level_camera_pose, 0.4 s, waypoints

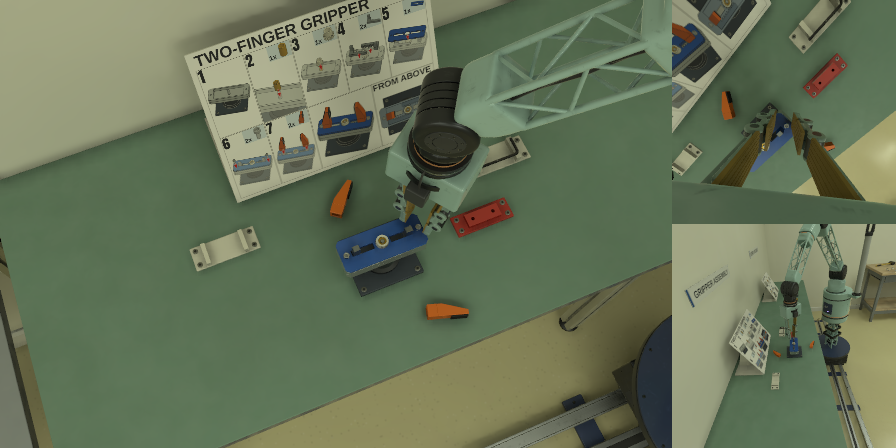R 131 1140 474, -1 100 1, 85 2 -53, 32. Base. Camera 1244, -1 93 37, 100 1 0
R533785369499600501585502447032 B500500500

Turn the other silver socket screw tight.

R530785368498600501585502447032
